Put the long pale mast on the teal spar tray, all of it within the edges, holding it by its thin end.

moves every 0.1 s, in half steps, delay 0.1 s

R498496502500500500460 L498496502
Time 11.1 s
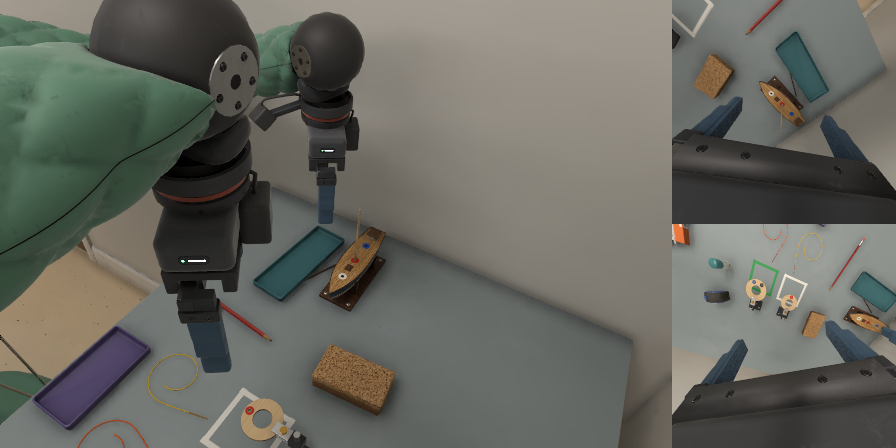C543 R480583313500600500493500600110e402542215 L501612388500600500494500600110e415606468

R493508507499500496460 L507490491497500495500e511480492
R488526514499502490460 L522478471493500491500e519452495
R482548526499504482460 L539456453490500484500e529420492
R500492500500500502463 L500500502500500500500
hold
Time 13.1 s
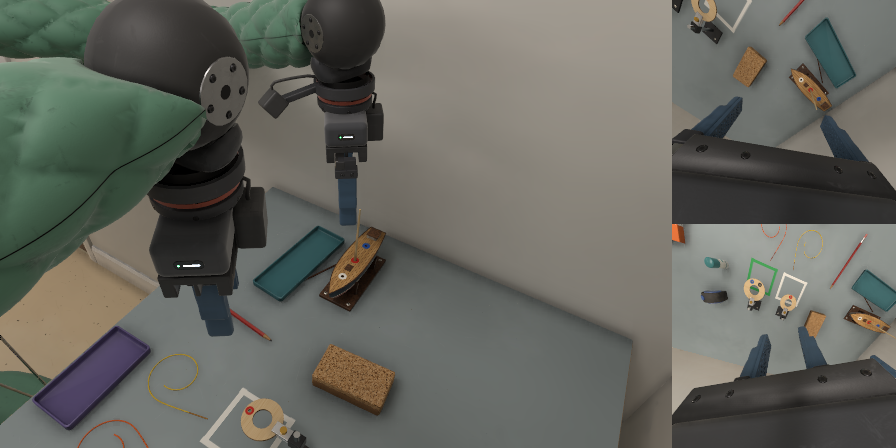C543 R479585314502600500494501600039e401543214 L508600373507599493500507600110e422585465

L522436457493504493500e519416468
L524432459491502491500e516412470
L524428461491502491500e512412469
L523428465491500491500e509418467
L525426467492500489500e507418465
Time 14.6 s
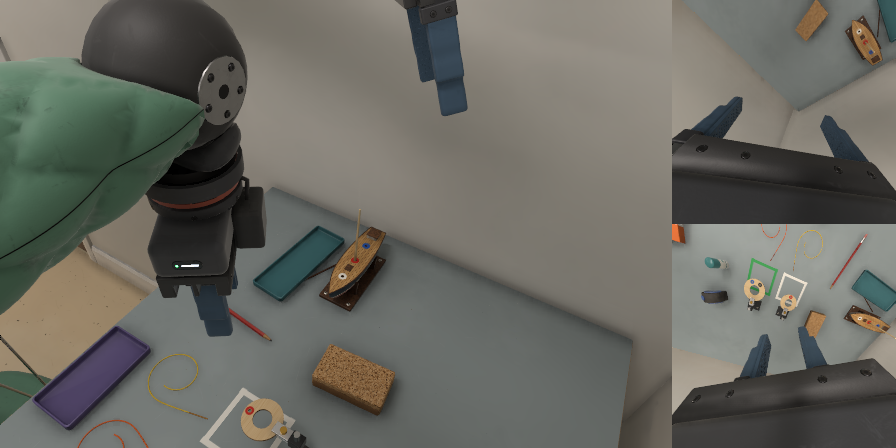C543 R479585314502600500494500600039e401543214 L527549350531592476503524597110e423523453

L500482500e506500475
L500492502
hold
hold
hold
hold
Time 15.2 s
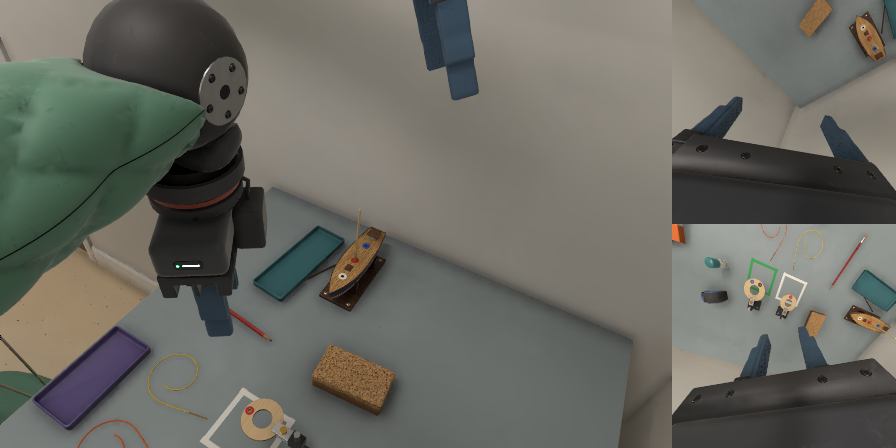C543 R479585314502600500494500600039e401543214 L528547350532591476503525597110e422520452

L495496503
L493494505
L493492505
hold
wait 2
R497508518499502492500
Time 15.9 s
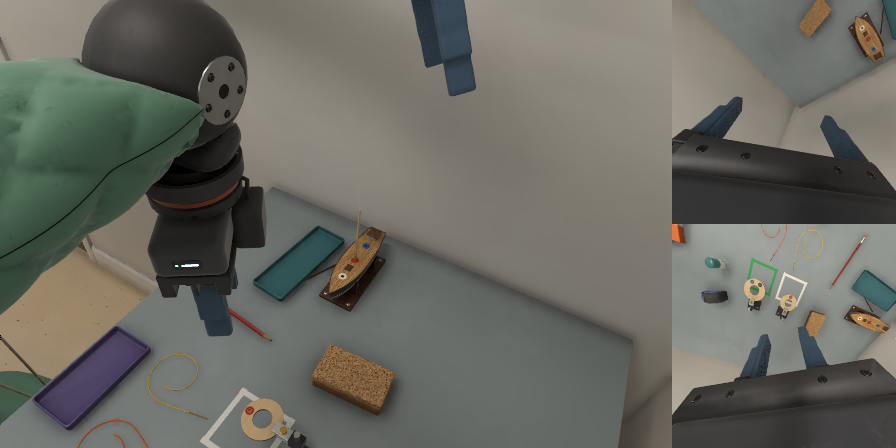C543 R479585314502600500494500600039e401543214 L528546350533591476503525597110e421520453

R499520538498504486500
R497534562497504477500
R501542579496506469500
R503548591495508465500
R508546596495510463500e548514557
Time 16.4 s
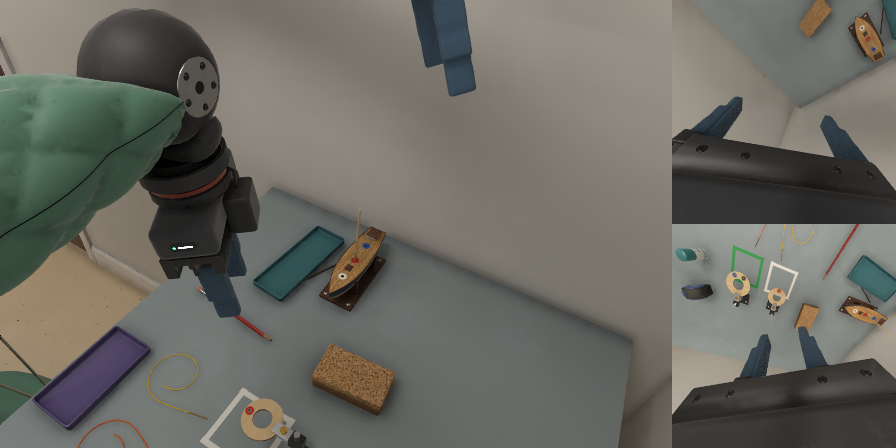C543 R479592325518598497498503600039e405545219 L528546350532591476503525597110e421520453

R512542599497508463500e551514566
R514540599497508463500e554518574
R518540598497510463500
R521538596495510463500
R525536596495508463500
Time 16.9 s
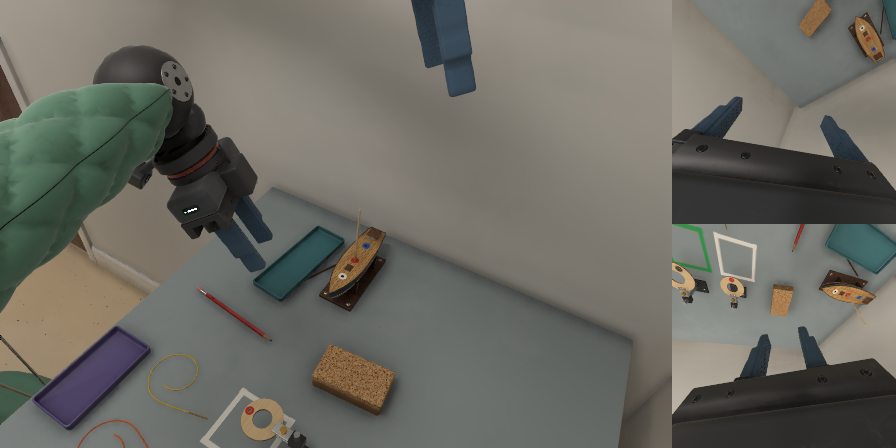C543 R483604351548587491508506600039e418548236 L528546350532591476503525597110e422520453

R529534595496508461500
R536534590496510461500
R538532586496510461500
R543530579495508463500
R544530573495508463500
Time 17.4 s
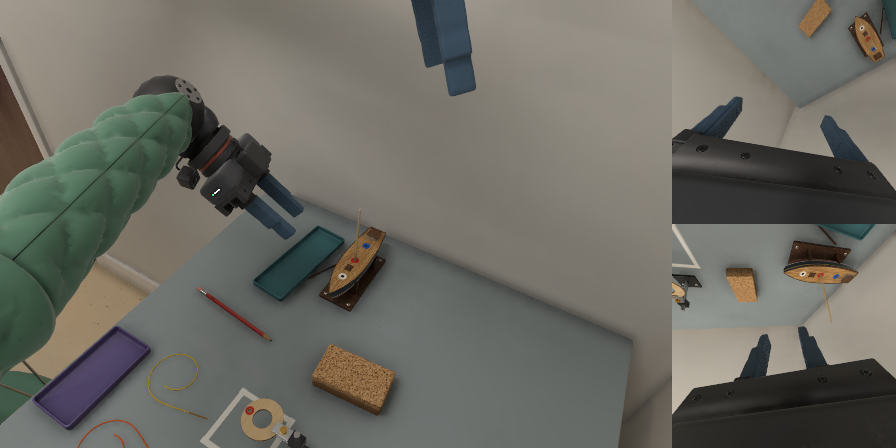C543 R491613372571569484517505598039e431553262 L528546350532591476503525597110e422520452

R544526561497508465500e525522596
R541524550497508467500e520496598
R537518538496506473500e515474593
R531512527497506479500e509474576
R524508518498504486500e506484559
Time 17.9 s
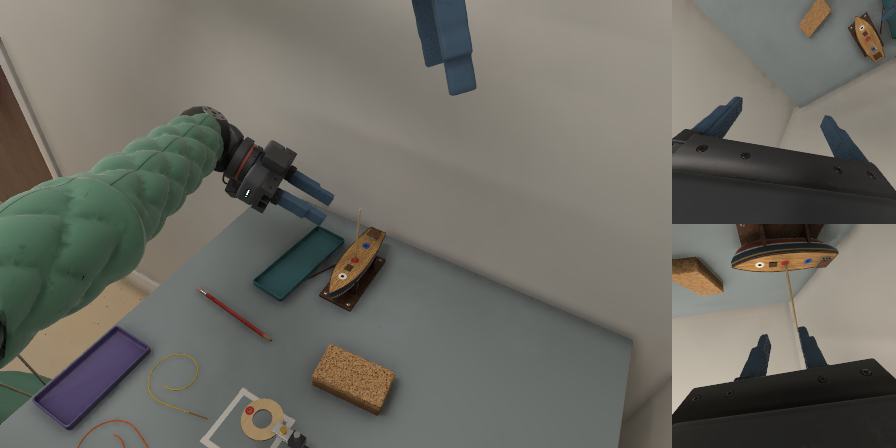C543 R504622390588541476526502597039e437553287 L528546350532591476503525597110e422519453

R519504511499502490500e504490545
R511504506e503494537
R508500503e502496529
R502498500500500500500e501500518
Re501508508
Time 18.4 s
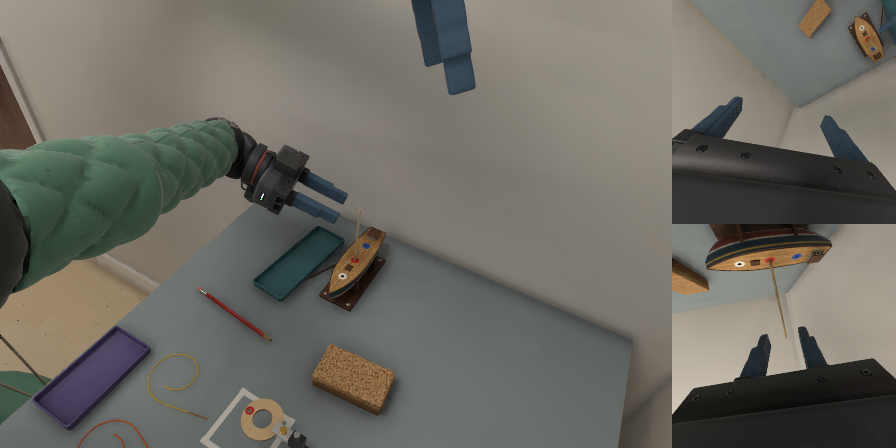C543 R509624393590534474528500596039e437547297 L528546351532591476503525597110e421520453

hold
hold
hold
hold
R496494499
hold
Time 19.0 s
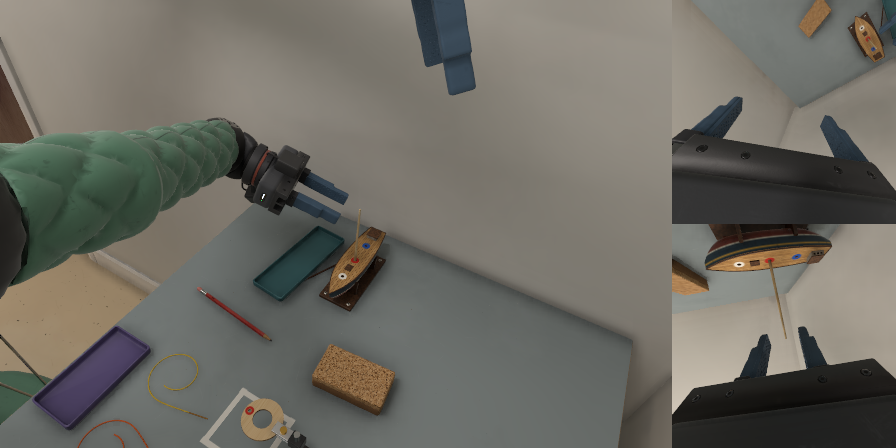C543 R509624393590534474528500596039e437546298 L528546351533591476503525597110e421520452

hold
hold
R511502495500500500490
R523506493500500500480
R530508490
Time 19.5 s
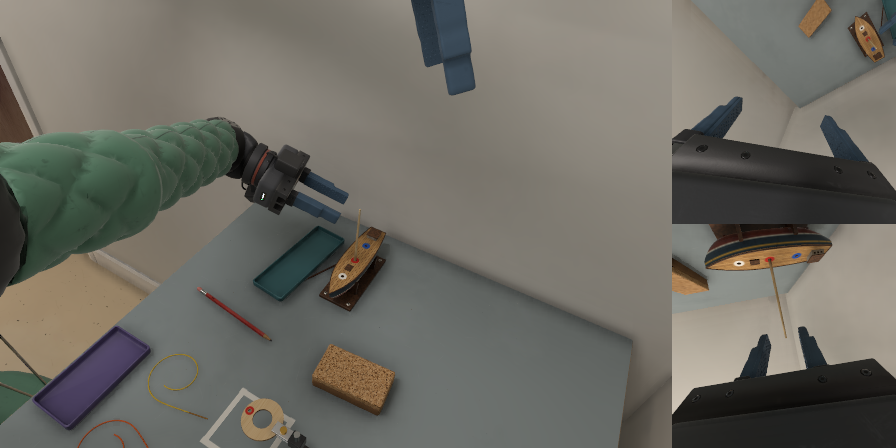C543 R509624393590534474528500596039e437546297 L528546351533591476503525597110e421520452

R528508490500500500473
R522506491
R513502494
R504500499
R500498500
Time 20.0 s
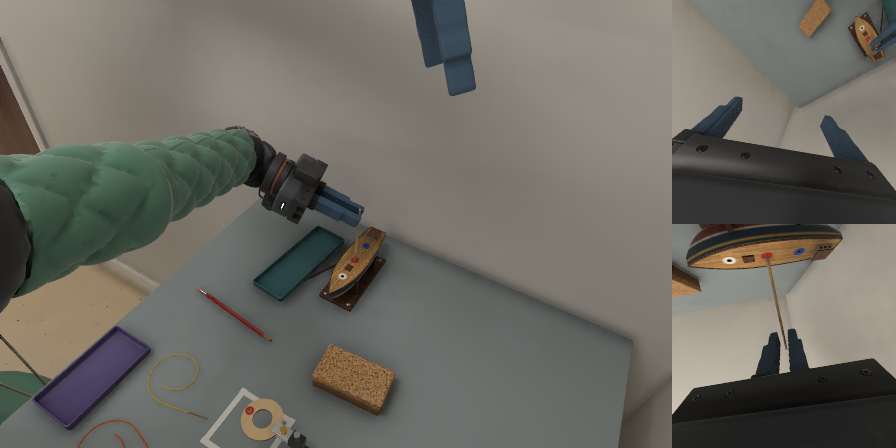C543 R516626391590534473528500596012e437548297 L528546351532591476503525597110e421520453

hold
R498496500500500500487
hold
hold
hold
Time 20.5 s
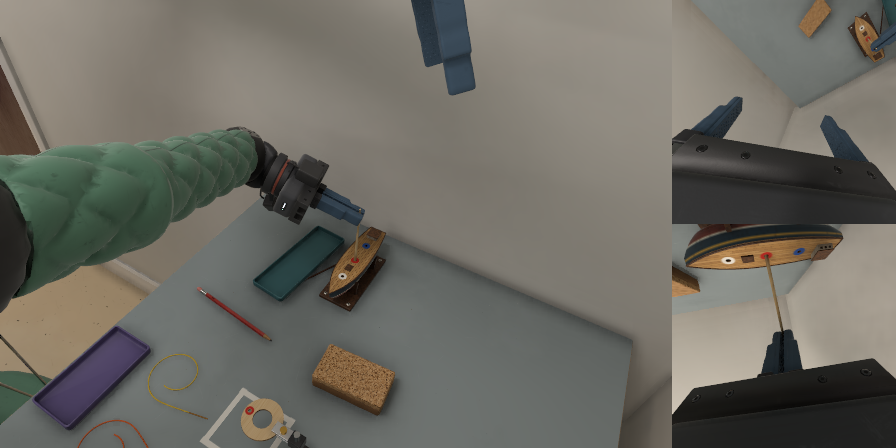C543 R517626391590534474528501596002e437548297 L528546351533591476503525597110e421520453

hold
hold
R498486500
R498474500
R498458500
R496450499
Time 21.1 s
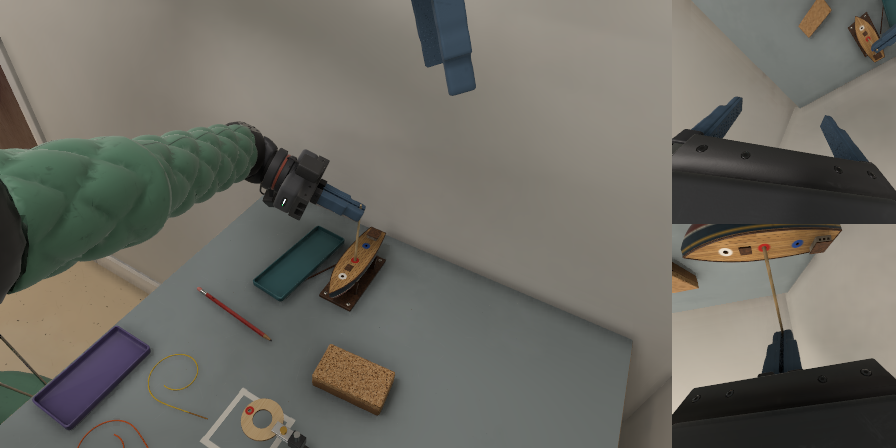C543 R517623391590534474528501596002e437547297 L528546351532591476503525597110e421520453

R498454500
R498466500
R498480500
hold
hold
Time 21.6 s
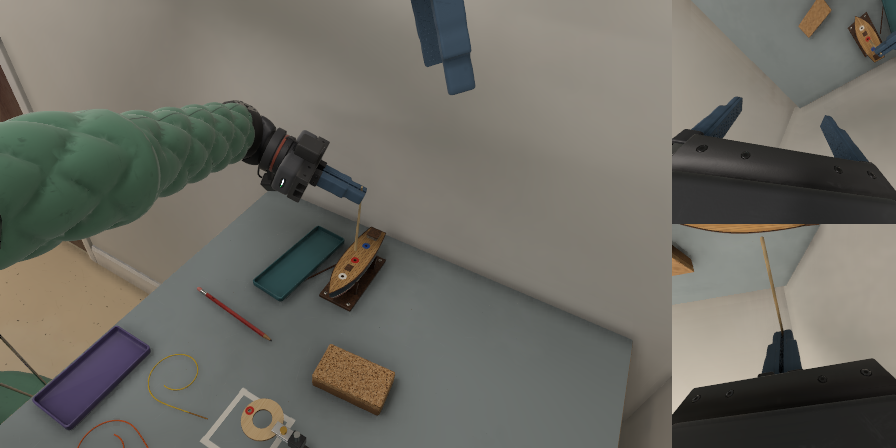C543 R516615391590534474528501596002e436541295 L528546351533591476503525597110e421520453

hold
R492496499506506501500
R486496498512510502500
R478498497518516505500
R472498496523522507500
R470500498525526510500
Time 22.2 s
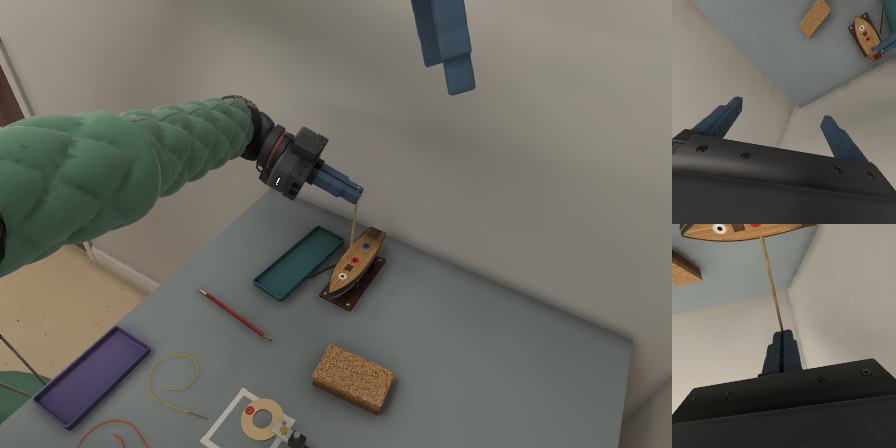C543 R514615391588538470534494594002e437543295 L528546351533591476503525597110e421520453

R470502498527526510500
R470506500527526508500
R470510498529526508500
R470510498527526508500
R470512498529526510500
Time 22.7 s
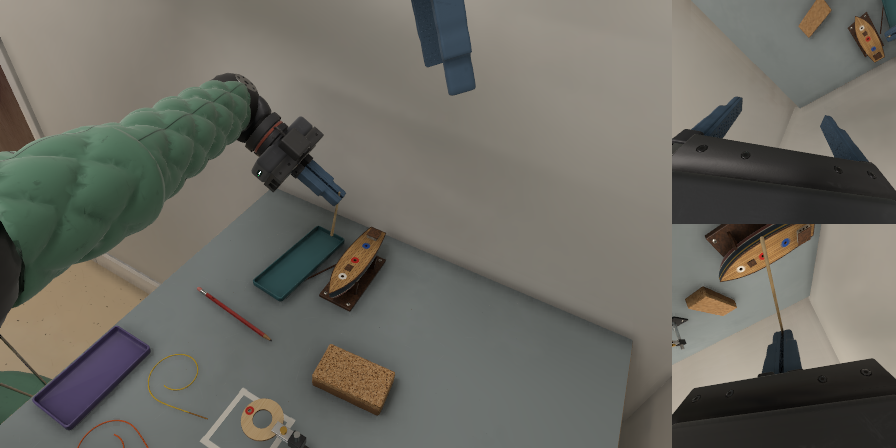C543 R507617390576554462556476579002e437550293 L528546351533591476503525597110e421520452

R472514498527526510500
R472518498527526508500
R472518498529526508500
R474520498529526508500
R474520498527526510500
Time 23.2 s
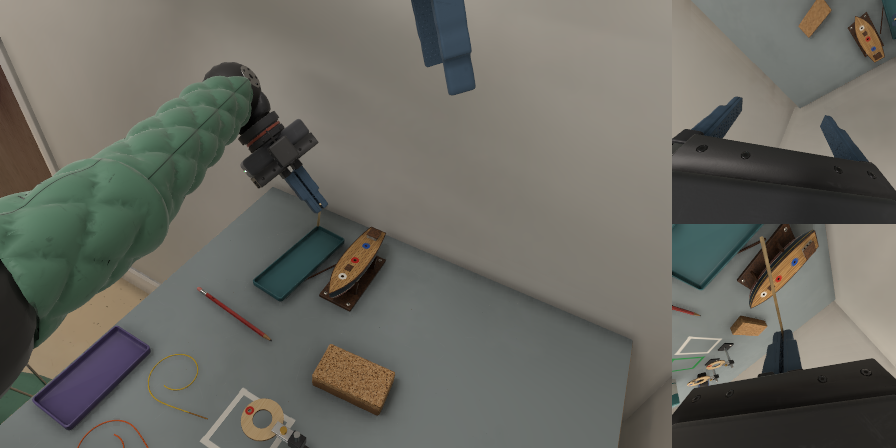C543 R500622390561570462575464555002e437560290 L528546351533591476503525597110e421520453

R474524500527526510500
R476524501529526510500e494562487
R476528499529526508500
R476528499527526508500
R478530499527526508500 L496498499
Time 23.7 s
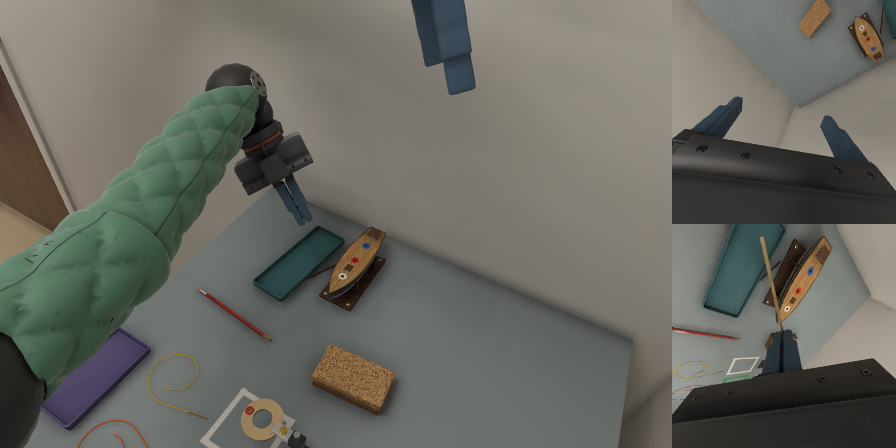C543 R494628390547582468588461528002e436573285 L528546351533591476503525597110e421520453

R480530499529526510500
R480532499529526510500
R480532501529526508500
R482534501529526508500
R484534502529526508500
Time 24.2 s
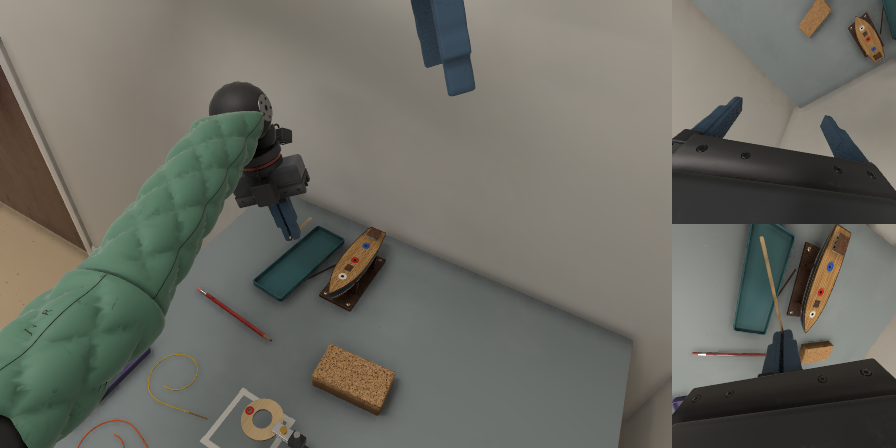C543 R489637389533593483594466493002e433586279 L528546350533591476503525597110e421520453

R484534502529524508500
R486536500529526510500
R488536500529526510500
R488536502527526508500
R490536503527526508500
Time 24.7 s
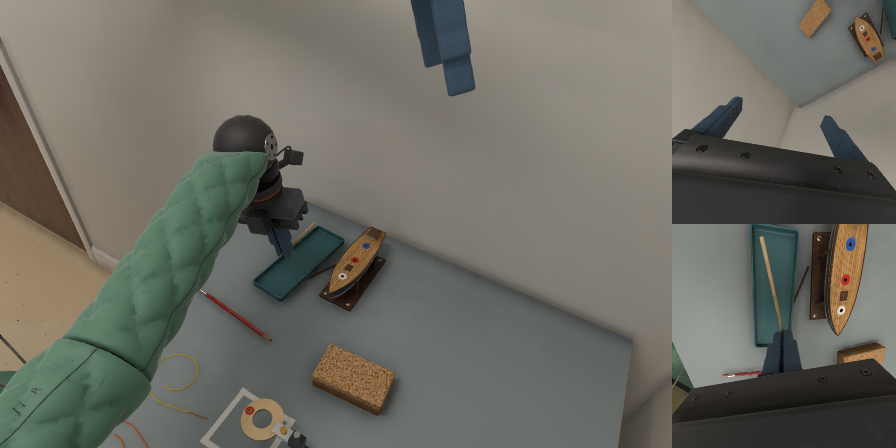C543 R485647389522598502591480463002e427600271 L528546350533591476503525597110e422520453

R492536501529526508500
R492534501527524508500
R492536501521518507500
R496534501514512504500
R495526503
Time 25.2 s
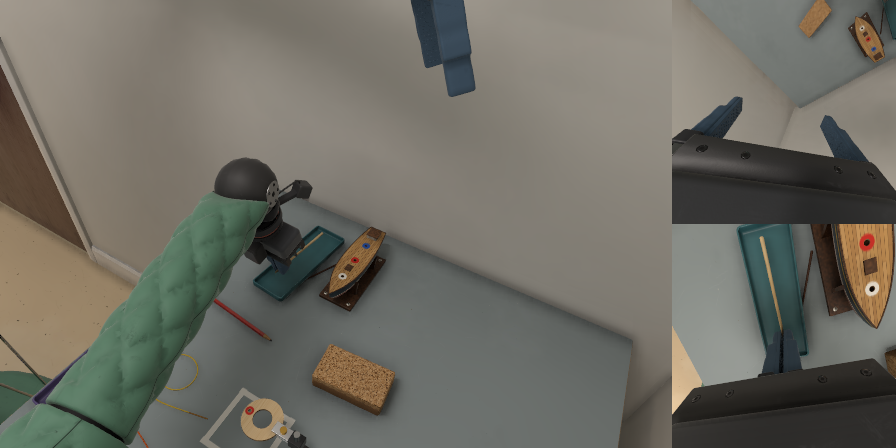C543 R483658389517596520581498442002e420613264 L528546350533591476503525597110e422520453

R497516504
R498506502500500500500
hold
hold
hold
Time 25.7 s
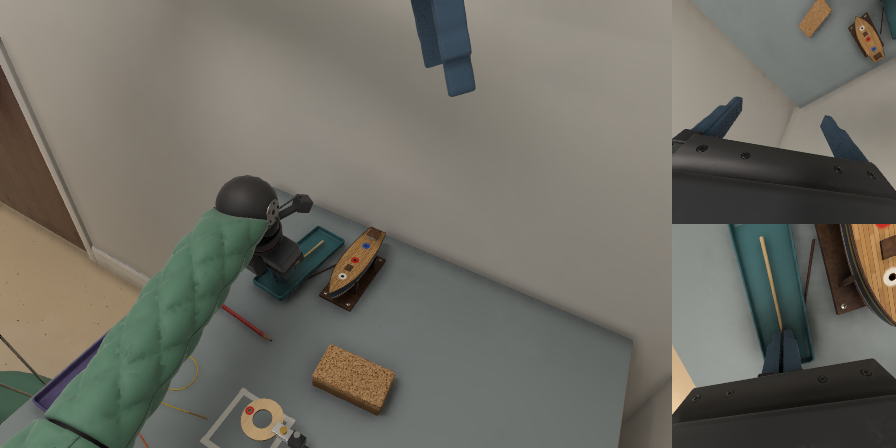C543 R483662389517596523580500440002e418616264 L528546350532591476503525597110e422520453

hold
hold
R499496504
hold
R497498504
hold
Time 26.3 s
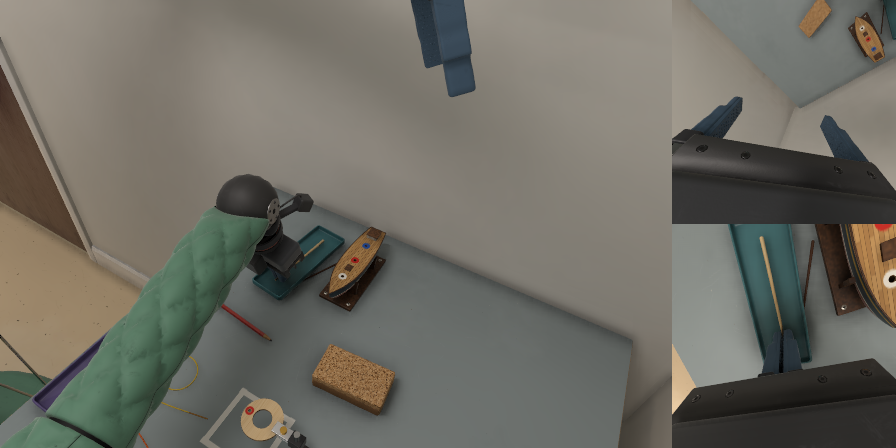C543 R483662390517596523580500440002e419616264 L528546350532591476503525597110e422520453

hold
hold
R498496502500500500516
hold
hold
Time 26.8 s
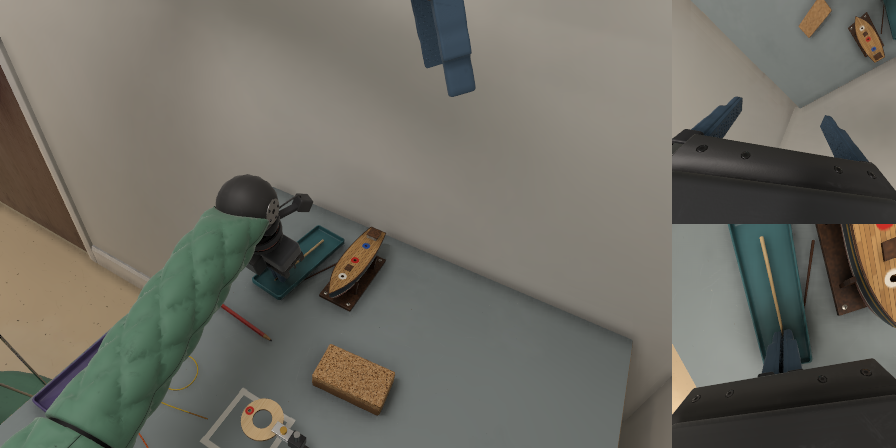C543 R483662390517596523580500440002e419616264 L528546350532591476503525597110e422520453

hold
R498494502
R498478500
R496456497500500500522
R495426495
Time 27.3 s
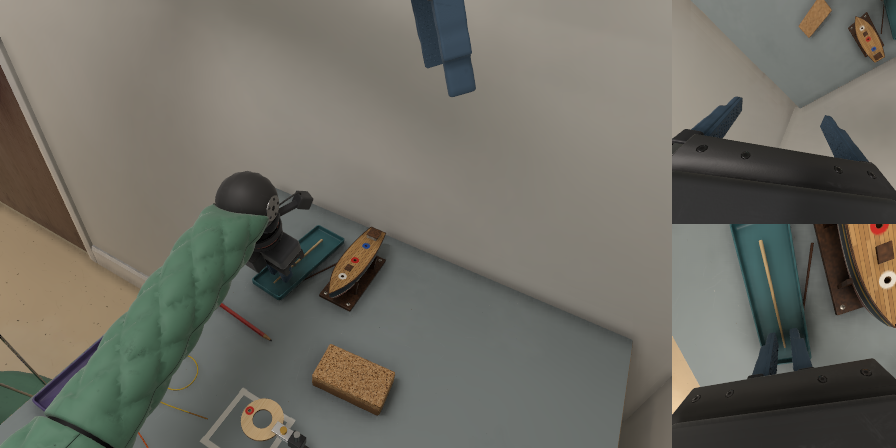C543 R483659390517596523580500440028e419615264 L528546350532591476503525597110e422520453

R491404495500500500521
R493398495
R493406495
R495426495
R494454499
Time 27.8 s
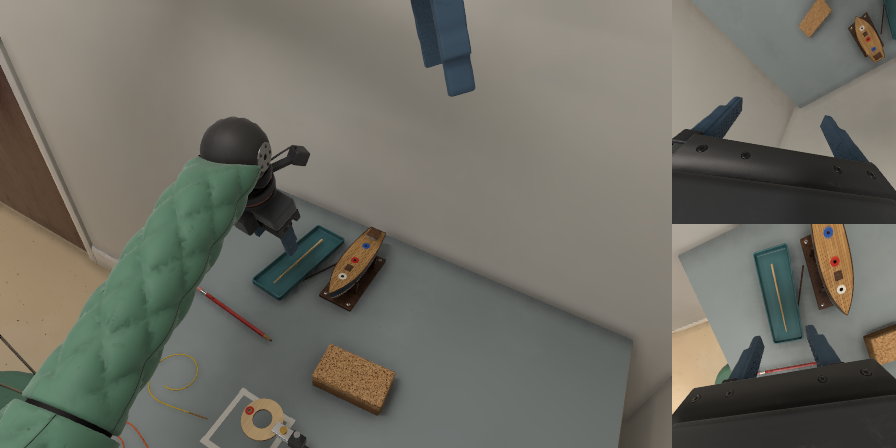C543 R482638388517596523580500440059e422606262 L527546350533591476503525597110e422520453

R498476500
hold
hold
hold
hold
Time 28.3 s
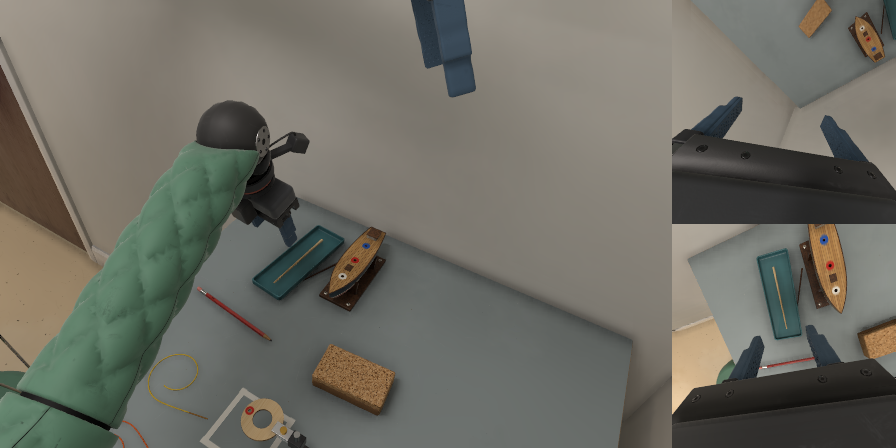C543 R482632388517596523580500440059e423603261 L528546350532591476503525597110e422520453

hold
hold
hold
hold
hold
